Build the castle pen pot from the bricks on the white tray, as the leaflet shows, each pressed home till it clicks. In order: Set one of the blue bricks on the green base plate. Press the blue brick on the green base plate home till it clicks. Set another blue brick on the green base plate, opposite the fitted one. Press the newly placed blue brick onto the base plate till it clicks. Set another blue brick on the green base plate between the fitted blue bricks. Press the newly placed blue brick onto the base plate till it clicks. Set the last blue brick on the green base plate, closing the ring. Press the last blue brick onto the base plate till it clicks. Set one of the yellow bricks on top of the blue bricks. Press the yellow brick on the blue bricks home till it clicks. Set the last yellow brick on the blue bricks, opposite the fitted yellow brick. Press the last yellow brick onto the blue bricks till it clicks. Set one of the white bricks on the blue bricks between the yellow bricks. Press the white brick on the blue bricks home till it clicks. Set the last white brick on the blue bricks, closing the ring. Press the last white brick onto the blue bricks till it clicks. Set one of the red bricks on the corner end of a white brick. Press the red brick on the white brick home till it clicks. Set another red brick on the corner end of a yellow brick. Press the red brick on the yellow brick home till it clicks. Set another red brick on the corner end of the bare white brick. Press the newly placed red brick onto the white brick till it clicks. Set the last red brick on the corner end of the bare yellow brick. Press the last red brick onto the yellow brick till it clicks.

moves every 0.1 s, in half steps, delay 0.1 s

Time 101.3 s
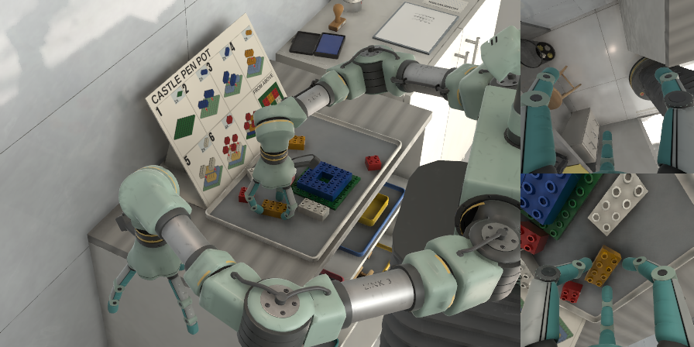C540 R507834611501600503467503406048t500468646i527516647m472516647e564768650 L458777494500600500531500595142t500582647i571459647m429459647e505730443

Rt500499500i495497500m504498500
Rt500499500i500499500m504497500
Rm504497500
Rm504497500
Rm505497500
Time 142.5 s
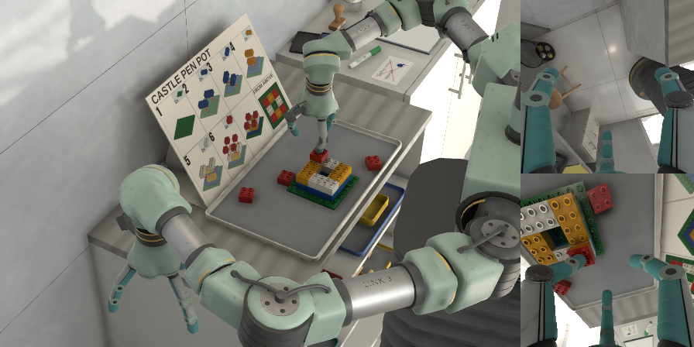C540 R532819658498599511477489597071t500457646i538522646m463521646e597738672 L458777494500600500531500595142t500582647i571459647m429459647e505730443

R502526501502500501500
hold
Rt500495502
Rt500493503
hold
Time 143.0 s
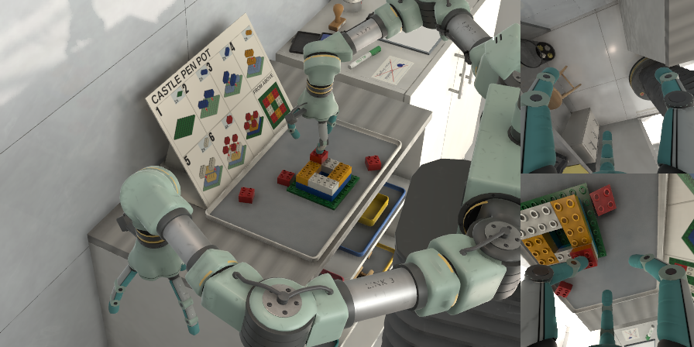C540 R532820657498600509477491597068t500460645i538522646m463521646e597738672 L458777494500600500531500595142t500582647i571459647m429459647e505730444

R502520507t500492503
R501508509t500491503
R501494511t500491503
R501480509t500491503
R499472502t500501501i497498500m503498500
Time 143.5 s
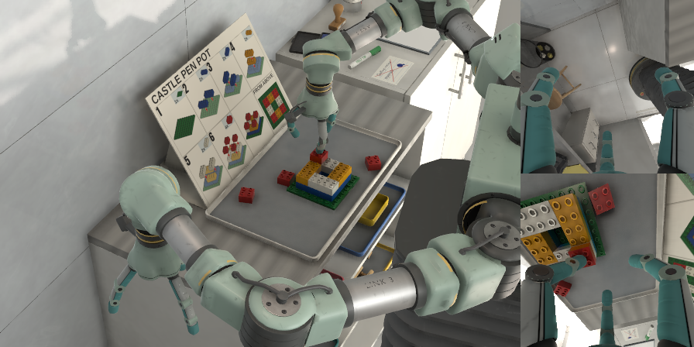C540 R531819658498600510477490597072t500455647i538522646m463521646e597737672 L458777494500600500531500595142t500582647i571459647m429459647e505730444

R487470481502498501500t500511499i490494500m510494500
R469478459496494501500
R443490429489488496500t500513499i491495500m508496500
R426506411485486495500t500505499i496498499m504498499
R425528413485486495500t500503500i498499501m502499501
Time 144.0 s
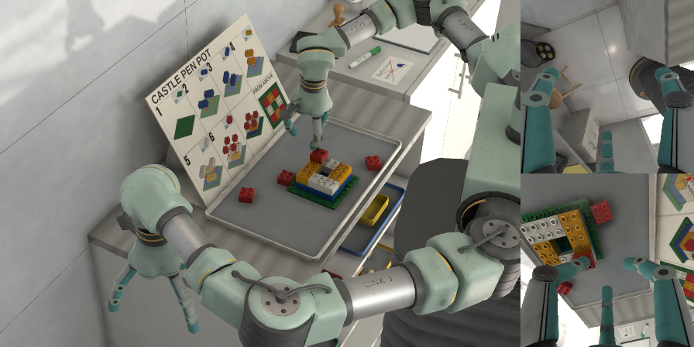C540 R525816651498600507473493596049t500467647i528516646m473516646e587736669 L458777494500600500531500595142t500582647i571459647m429459647e505730443

R441550428489490496500t500503499i497498499m502499499
R467558458492494499500t500508498i492495498m508495498
R487552481t500501500i498499500m502499500
R501532496t500504499i495497499m506497499
Rt500498501i504502501m496502501
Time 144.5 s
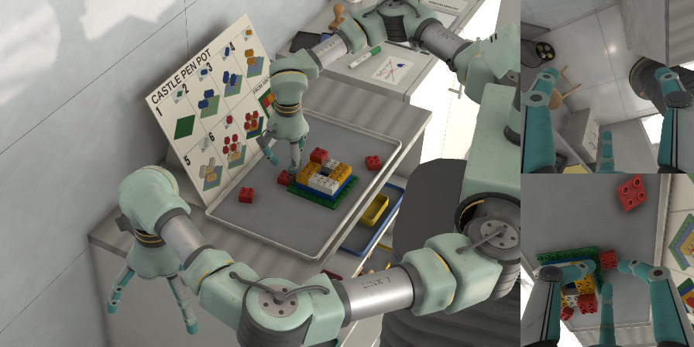C540 R515826640500600500467500594038t500472646i523513646m478513645e577743664 L458777494500600500531500595142t500582647i571459647m429459647e505730443

Rm496502501
hold
hold
R501516498
R501532498500498500500
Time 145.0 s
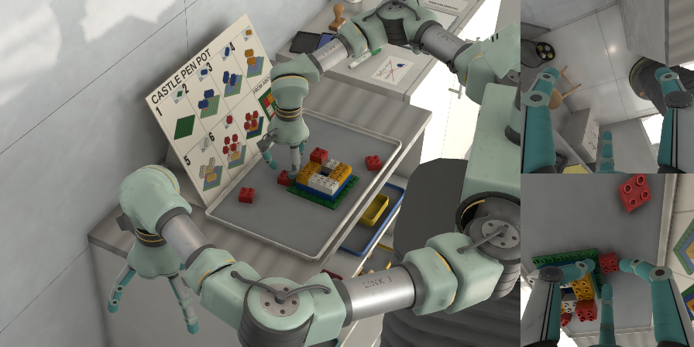C540 R515827640500600500467500594043t500471646i526515646m474515646e577744664 L458777494500600500531500595142t500582647i571459647m429459647e505730443

R501540498
R501534498t500503500i497499500m503498500
R503520499t500504500i497498500m504498500
R503508499t500504500i497498500
Rt500504500i497498500m504498500
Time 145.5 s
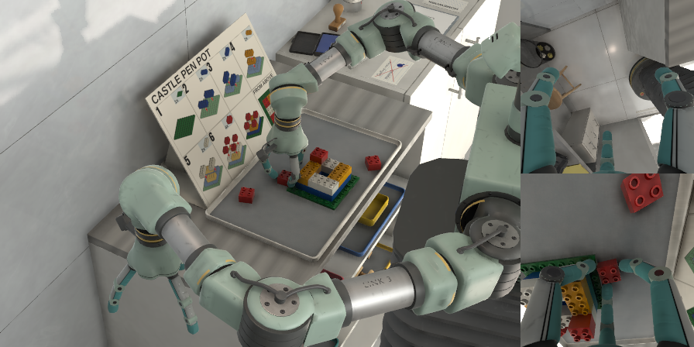C540 R515834639500600499466501594038t500473646i524513646m477513646e576748663 L458777494500600500531500595142t500582647i571459647m429459647e505730443

Rt500504500i496498500m504498500
Rt500502499i497499499m503498499
Rt500506497i492495496m508495496
Rt500510496i487492494m514492493
R502496501t500511496i486492494m514492493
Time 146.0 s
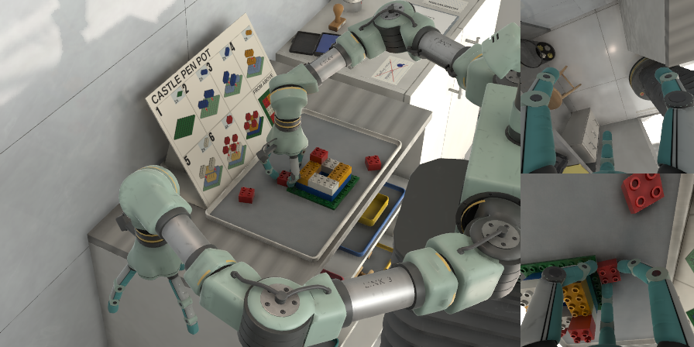C540 R515834639500600499466501594033t500475646i522512646m479512646e576748663 L458777494500600500531500595142t500582647i571459647m429459647e505730443

R502474501
R502448501
R502424501
R504422499
R513440494500504500500
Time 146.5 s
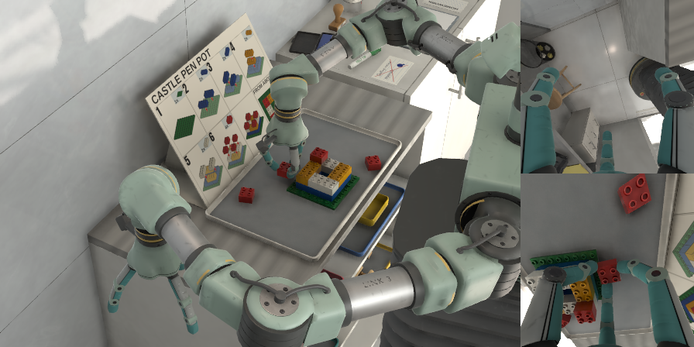C540 R515823639500600500466500594033t500475646i521512646m479512646e578742664 L458777494500600500531500595142t500582647i571459647m429459647e505730443

R523466487500508500500
R531484483501510498500
R536490480501510498500
R545494477498512499500
R551500472498516499500
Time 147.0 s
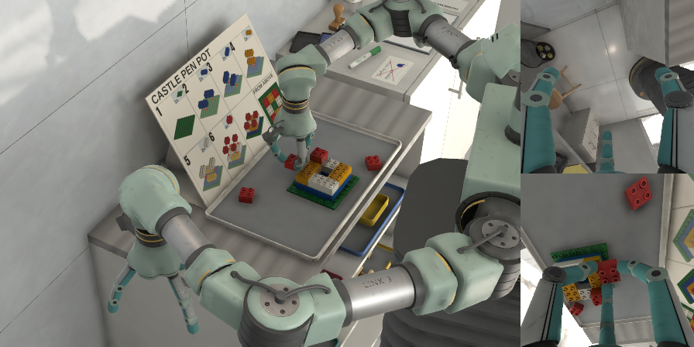C540 R522819635500600499473501596033t500475646i521512646m479512646e581739666 L458777494500600500531500595142t500582647i571459647m429459647e505730443

R543502478
hold
R508498496500502500500
Rt500511496i488492494
hold
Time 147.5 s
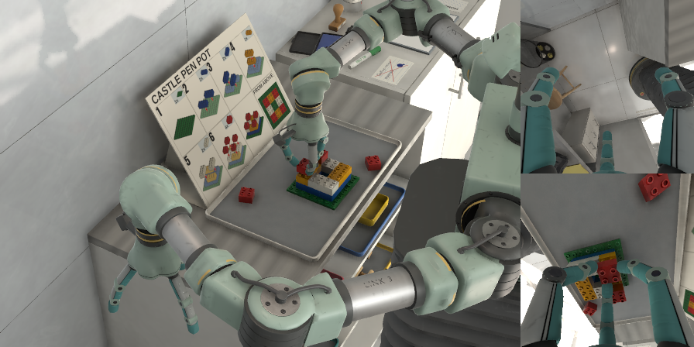C540 R526820633500600499478501598033t500475646i521512646m479512646e584740667 L458777494500600500531500595142t500582647i571459647m429459647e505730443

R503498499
R504502501497498501500
R504504501494496504500
R504508501
R502506501
R502508501
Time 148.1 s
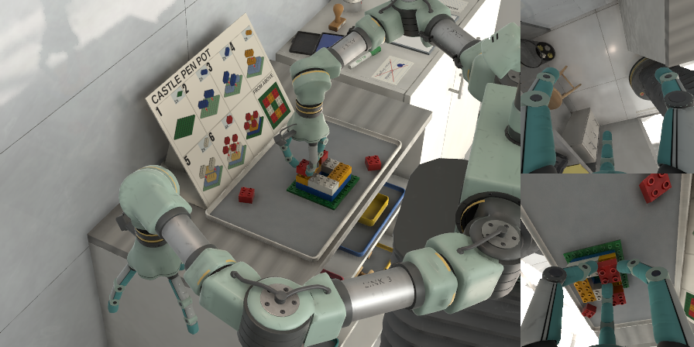C540 R526821633499600497476503597033t500475646i521512646m480512646e586741668 L458777494500600500531500595142t500582647i571459647m429459647e505730443

R502506501
R503508499i488491494m512492495
R503508499
hold
R503506499
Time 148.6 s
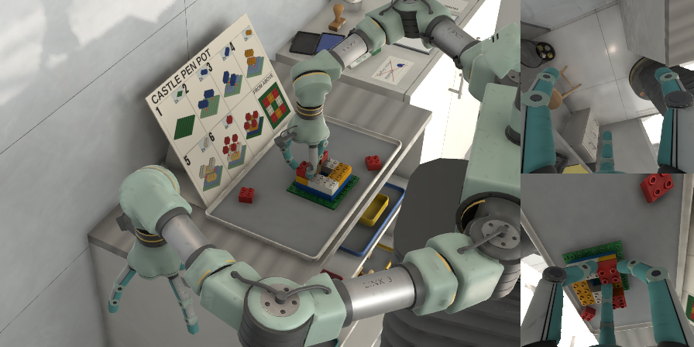C540 R526822633498600497476503597033t500475646i521512645m479511645e586742668 L458777494500600500531500595142t500582647i571459647m429459647e505730443

hold
hold
R503500499t500506498i494496498m506496498
R503494499t500501500i500500501m501500500
R503486499504500501500t500499500i501501500m499501500
R502480501508500501500t500497500i502501500m498501500
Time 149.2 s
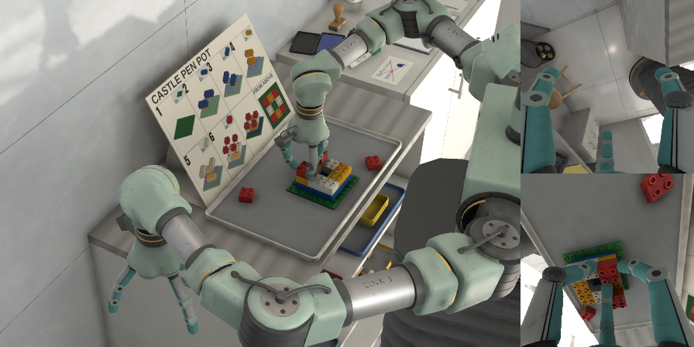C540 R526822633498600498476502597036t500473646i522513646m478512646e586741668 L458777495500600500531500595142t500582647i571459647m429459647e505730443

R500472506512500502500t500496499i503501499m497501499
R496468518516500501500t500492500i507504500m493504500
R490474545518500502500t500485501i514508501m486509501
R483482566518500502500t500487501m487508501
R487498559515500500500
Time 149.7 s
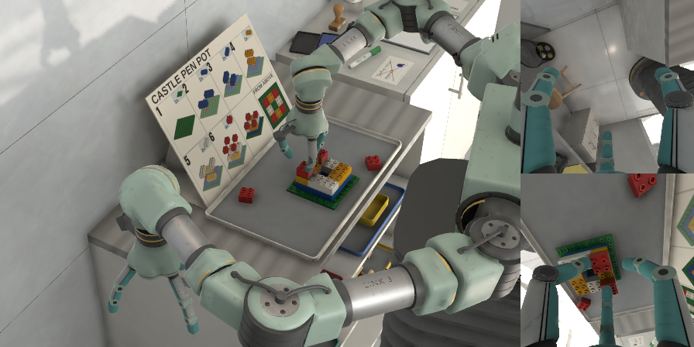C540 R524817640497600509476491597063t500459647i534519647m466519646e585737667 L458777494500600500531500595142t500582647i571459647m429459647e505730443

R493508534i504503500
R499518510
R502524501
R503524499
R502530501t500498500
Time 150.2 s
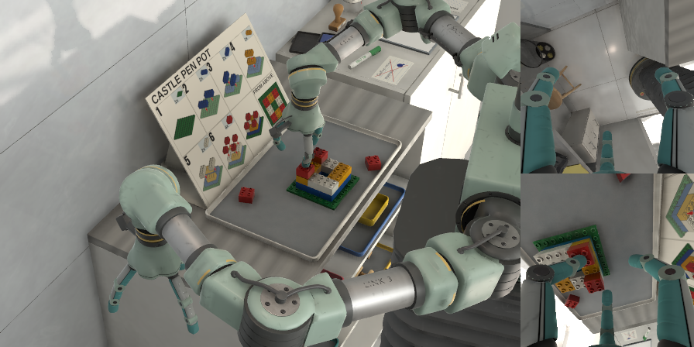C540 R523819644497599511476488596070t500458646i538522647m463521646e584738667 L458777494500600500531500595142t500582647i571459647m429459647e505730443

R501526503
R501524503502502501500t500496501
Rt500494502
Rt500493503
Rt500492504
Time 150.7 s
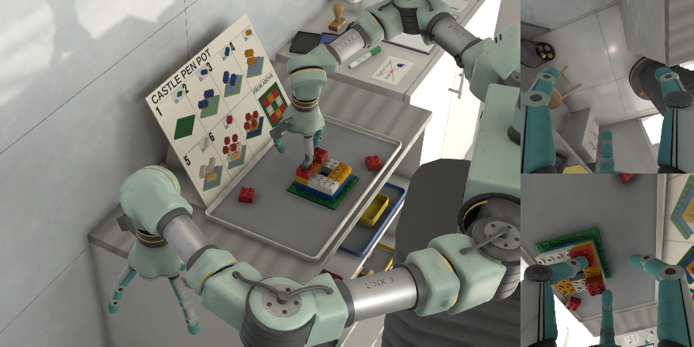C540 R523820644497600509476491597069t500460644i538522647m463521646e585739667 L458777494500600500531500595142t500582647i571459647m429459647e505730444

R501518504t500491504
R501506509
R501494511t500490503
R501480509t500490503
R499472504506504502500t500501501i496498500m503498500
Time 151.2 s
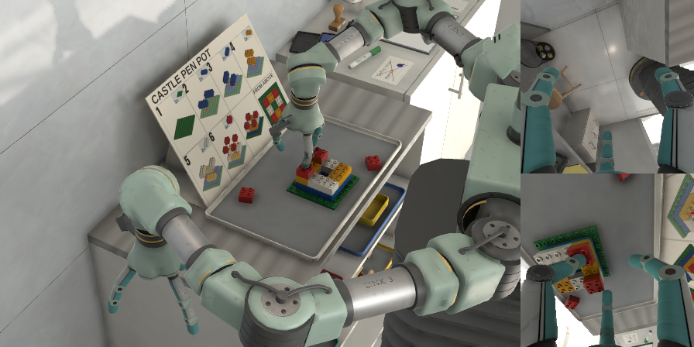C540 R522819645498599510476490597074t500453648i538522647m463521646e585738668 L458778495500600500531500595142t500582647i571459647m429459647e505730444

R487472489502518501500t500511499i490494500m510494500
R469478478500536500500t500511498i490494500m510494500
R445490461496562501500t500510499i494497500m506497500
R426498451494584500500t500507499i495497499m504498499
R413512445491598501500t500503500i497498500m502499500
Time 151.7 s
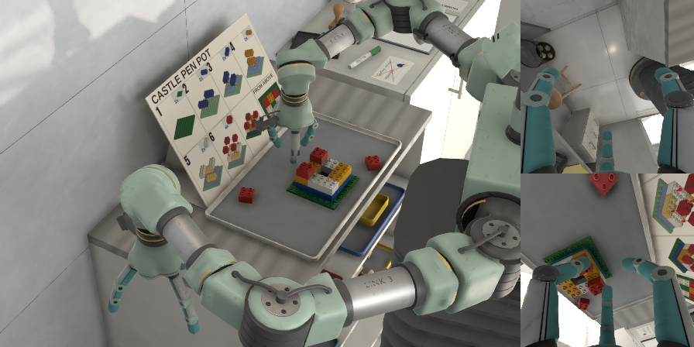C540 R514815640501600509508491599050t500466647i528516646m472516646e576738663 L458777494500600500531500595142t500582647i571459647m429459647e505730443

R410524441491602503500t500503499i497498499m503498499
R412536442492602506500t500507498i492495498m508495498
R415540443491598508500t500502500i498499500m501499500
R429546452493584508500t500505499i494497499m505497499
R445544461496566507500t500499501i504502501m497502501
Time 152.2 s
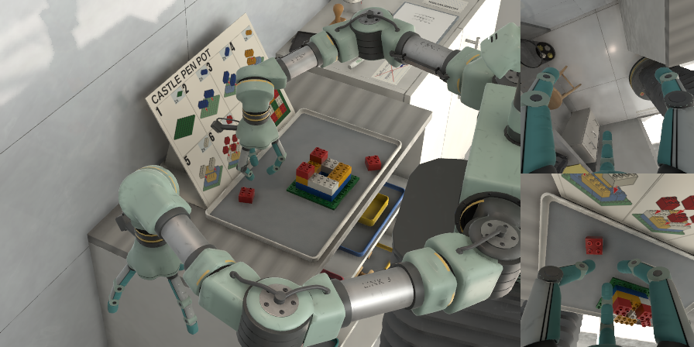C540 R494824627501600501576499565036t500472646i521512645m478513645e559748650 L458777494500600500531500595142t500582647i571459647m429459647e505730443

R469532478499540504500m497502501
hold
hold
hold
hold
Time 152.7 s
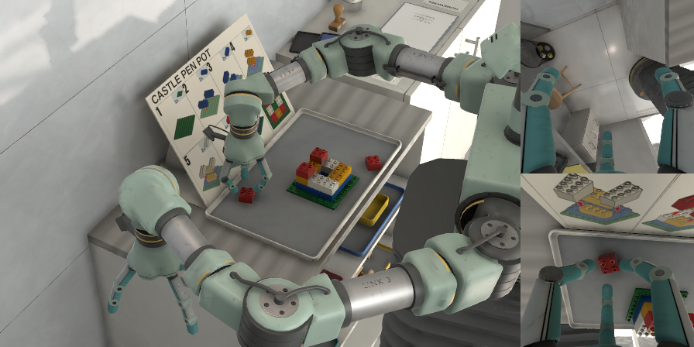C540 R491827625500600500584500555043t500471646i526515646m474515646e556752646 L458777494500600500531500595142t500582647i571459647m429459647e505730443

hold
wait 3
R502514501
R502532501
R502542501
R502536501t500504500i497499500m503499500
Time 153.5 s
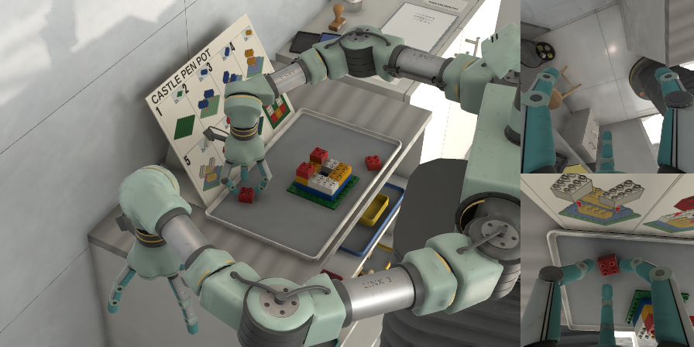C540 R491831625500600500584500555043t500471646i526515646m474515646e556755645 L458777494500600500531500595142t500582647i571459647m429459647e505730443

R502520501499498502500t500505500i496498500m503498500
R503508499t500505500m503498500
Rt500505500i497498500m503498500
Rt500499500i497498500m499500500
Rt500503499i497498499m503498499
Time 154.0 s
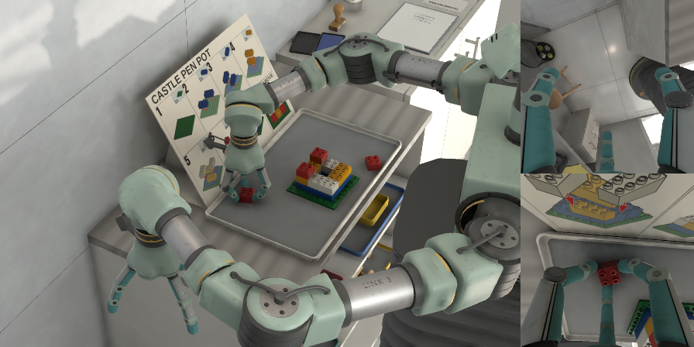C540 R490835625500600500583500556036t500474647i522513647m476514646e556756645 L458777494500600500531500595142t500582647i571459647m429459647e505730443

Rt500508497i491495497m509495497
Rt500510497i490494496m511494496
R502496501
R502484501m509494496
R506468500500502500500i491494496
R525442500500506500500
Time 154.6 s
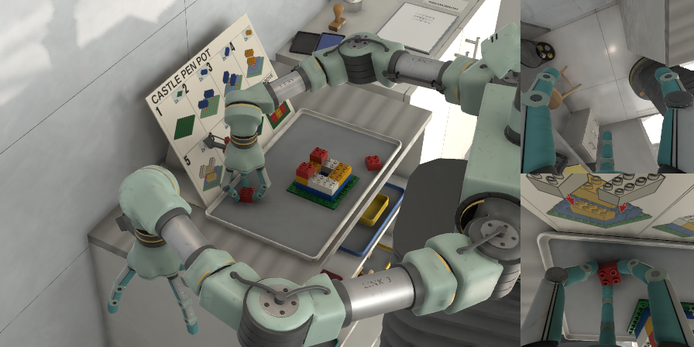C540 R490833625500600500583500555033t500476647i521512646m478513646e556755645 L458777494500600500531500595142t500582647i571459647m429459647e505730443

R552424500500510500500
R589412504500518500500
R619416503500524500500
R636434502498530499500t500510496i489494495m510492495
R640456501498530499500t500511495i488493494m512491494
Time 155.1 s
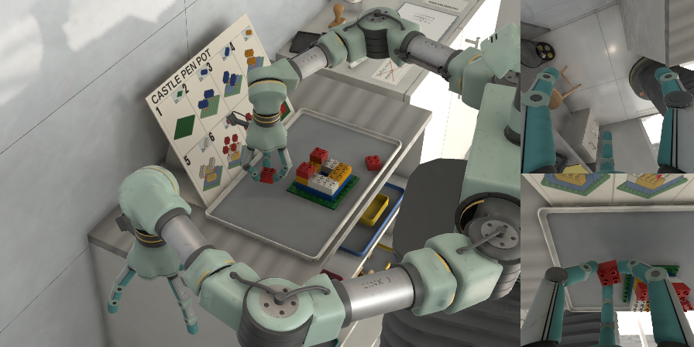C540 R509817625499600500590501544033t500476647i521512646m478513646e570746659 L458777494500600500531500595142t500582647i571459647m429459647e505730443

R640480501498530499500t500512495i487492494m513491494
R636498502500530500500i487492494
R618524500500526500500
R590538500500520500500
R555534499
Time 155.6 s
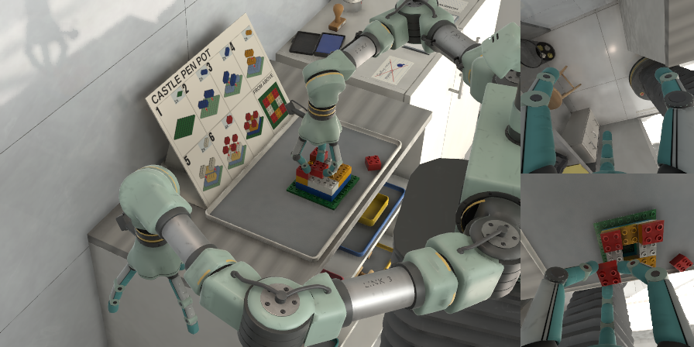C540 R537819626498600500597502523033t500476646i520512646m478513646e590747669 L458777494500600500531500595142t500582647i571459647m429459647e505730443

R525518500
hold
R503500499499500497500
hold
hold
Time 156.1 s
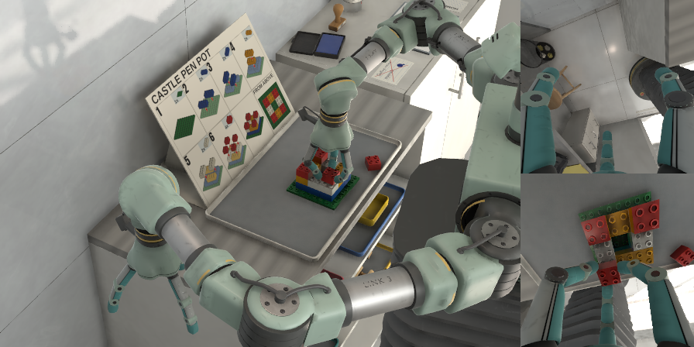C540 R538820626499600500597501522033t500476646i520512646m478513646e592749670 L458777494500600500531500595142t500582647i571459647m429459647e505730443

R500502500500502500500
R499506502
R499508502
R500508500499502502500
R501506498
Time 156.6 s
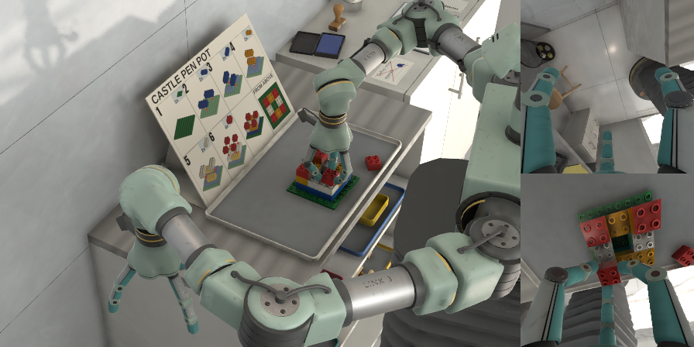C540 R538822626499600499598501521033t500476646i520512646m478513646e592750670 L458777494500600500531500595142t500582647i571459647m429459647e505730443

R503506499m513490494
R502506501
R502508501
hold
hold
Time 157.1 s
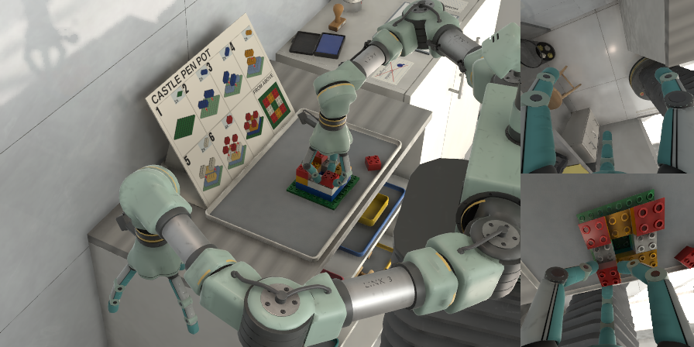C540 R538823626499600499598502521033t500476646i520512646m478513646e592751670 L458777494500600500531500595142t500582647i571459647m429459647e505730443

hold
R502498501t500509496i491494496m510492496
R502492501t500503499i497498499m503497499
R502484501501500496500t500499500i501500500m499500500
R503476499502500494500t500498500i502501500m498501500
R509468499504500489500t500497500i502502500m498502500
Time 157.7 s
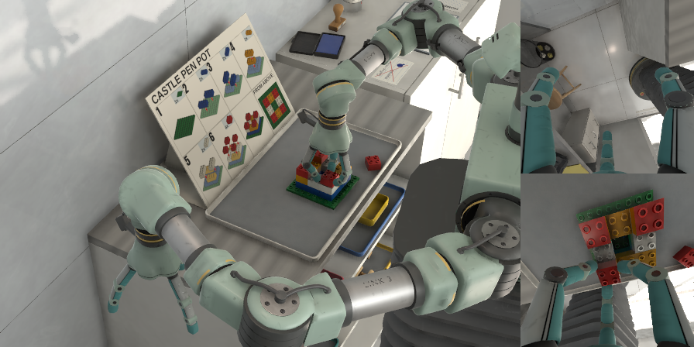C540 R538821626501600500598499521037t500474647i522513646m476514646e592749670 L458777495500600500531500595142t500582647i571459647m429459647e505730443

R522464503504500487500t500497500i503502500m497502500
R552472508505500485500t500488500i511506500m490506500
R573482513503500484500t500484499i514508500m487508500
R565498513502500488500t500487499m489506500
R537508508t500493500i507504500m494503500
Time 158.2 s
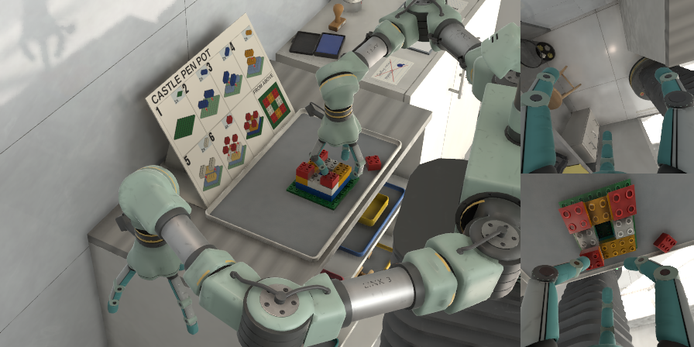C540 R548817628511599502597489521066t500458646i535521646m464521646e595746671 L458777494500600500531500595142t500582647i571459647m429459647e505730443

R512518502
R501524498
R499526497
R503528499
R504524499
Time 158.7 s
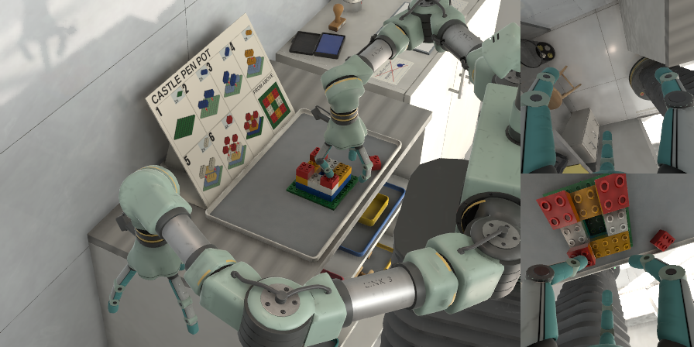C540 R549820628510599502597490521068t500460645i537522646m462522646e596747671 L458777494500600500531500595142t500582647i571459647m429459647e505730443

Rt500494502
hold
Rt500492503
Rt500491503
R510516501t500489503
R512504502t500488503
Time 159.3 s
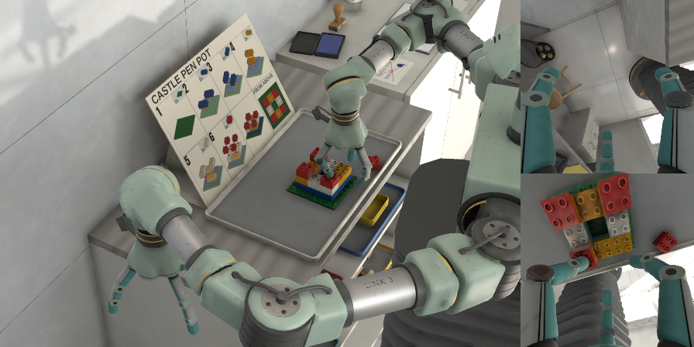C540 R548820628508600502597492521068t500461645i537522646m462522646e597748671 L458777494500600500531500595142t500582647i571459647m429459647e505730444

R514490502t500488503
R512478502t500489503
R510470503502502494500t500495501i497498500m503498500
R516470516501514498500t500499499i490494500m510494500
R527480534501532503500t500498498m510494500
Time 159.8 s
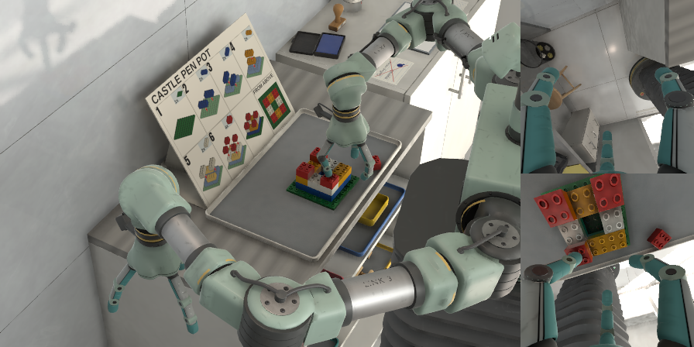C540 R551816629511599502598488519070t500451648i534520646m465520647e598745672 L458777495500600500531500595142t500582647i571459647m429459647e505730443

R543500562499556508500t500501499i500499500m501499500
R556516585501574511500t500508499i497498499m503498499
R565528599502586513500t500503500i498499500m503499500
R565536599505588512500t500509500m504498500
R555548583505576510500t500512501i497498501
